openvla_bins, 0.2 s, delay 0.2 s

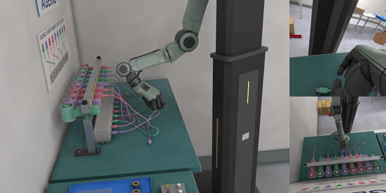R 58 61 1627, 25 80 55, 78 18 -61, 4, tips 22 40 128, 24 73 131, 8 53 90, -13 49 80. Base. Camera 713, -7 -92 -38

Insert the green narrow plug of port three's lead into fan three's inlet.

125 133 133 128 106 119 7 128 128 128 128 128 128 128 128 128 128 128 128 128 128 128
